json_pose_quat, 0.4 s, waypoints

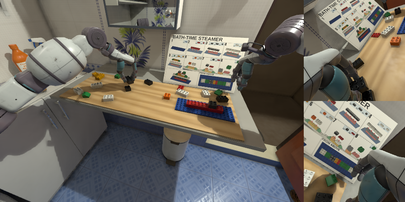R 852 -298 102, -1 -1 -100, 99 -11 0, 58, tips 21 18 153, 34 97 155, 9 97 154. L 843 268 76, 4 -2 -100, -74 67 -4, 25, tips 21 -34 153, 34 -78 155, 9 -80 154. Base. Head 11 38. Camera 263 17 389, 77 16 -61, 20 -98 0
{"right": {"position": [0.852, -0.298, 0.102], "rotation": [0.000, 0.745, 0.667, -0.004], "gripper": 0.058, "thumb": [0.021, 0.018, 0.153], "index": [0.034, 0.097, 0.155], "middle": [0.009, 0.097, 0.154]}, "left": {"position": [0.843, 0.268, 0.076], "rotation": [0.012, -0.408, 0.913, -0.017], "gripper": 0.025, "thumb": [0.021, -0.034, 0.153], "index": [0.034, -0.078, 0.155], "middle": [0.009, -0.080, 0.154]}, "base": [0.000, 0.000, 0.000], "head": [0.198, 0.660]}

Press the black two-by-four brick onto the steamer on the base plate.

{"right": {"gripper": 0.059, "thumb": [0.021, 0.017, 0.153]}, "left": {"position": [0.805, 0.128, 0.084], "rotation": [0.016, -0.503, 0.864, -0.019], "gripper": 0.011, "thumb": [0.025, -0.071, 0.139], "index": [0.031, -0.057, 0.148], "middle": [0.008, -0.064, 0.148]}}
